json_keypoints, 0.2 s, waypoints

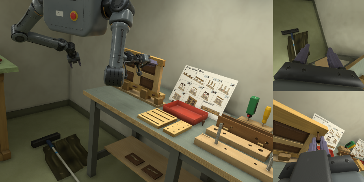R 397 -315 1106, 87 -46 -21, -23 -73 64, 14. L 454 394 930, 57 23 -79, 68 -67 30, 58. Base. Camera -1011 -869 1452, 85 40 -34, 46 -88 12
{"right": {"points": [293.7, -260.0, 1131.1, 401.4, -302.0, 1094.7, 393.6, -327.2, 1116.8]}, "left": {"points": [385.4, 366.9, 1024.6, 480.3, 368.2, 941.5, 427.7, 420.5, 918.5]}, "base": [0.0, 0.0, 0.000]}

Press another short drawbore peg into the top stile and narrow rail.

{"right": {"points": [298.8, -261.9, 1130.4, 404.9, -309.1, 1098.6, 400.3, -324.0, 1111.7]}, "left": {"points": [385.5, 366.9, 1024.6, 480.3, 368.2, 941.5, 427.7, 420.5, 918.6]}}
